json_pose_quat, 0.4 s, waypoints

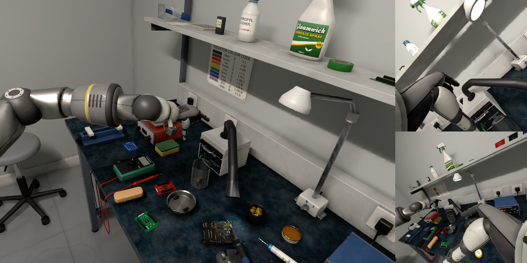R 519 -162 356, -4 90 -44, 100 4 -2, 81, tips 13 -10 103, 18 89 104, 3 90 105, -11 90 102, -24 88 86. L 847 257 261, 50 5 -87, -87 0 -50, 61, tips 13 11 103, 12 -89 104, 6 -37 62, -8 -34 55, -18 -33 50. Camera 410 -266 646, 56 66 -50, 80 -60 10
{"right": {"position": [0.519, -0.162, 0.356], "rotation": [0.386, -0.592, -0.608, -0.361], "gripper": 0.081, "thumb": [0.013, -0.010, 0.103], "index": [0.018, 0.089, 0.104], "middle": [0.003, 0.090, 0.105], "ring": [-0.011, 0.090, 0.102], "little": [-0.024, 0.088, 0.086]}, "left": {"position": [0.847, 0.257, 0.261], "rotation": [0.200, -0.687, 0.679, -0.164], "gripper": 0.061, "thumb": [0.013, 0.011, 0.103], "index": [0.012, -0.089, 0.104], "middle": [0.006, -0.037, 0.062], "ring": [-0.008, -0.034, 0.055], "little": [-0.018, -0.033, 0.050]}}

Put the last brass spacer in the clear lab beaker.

{"done": true}
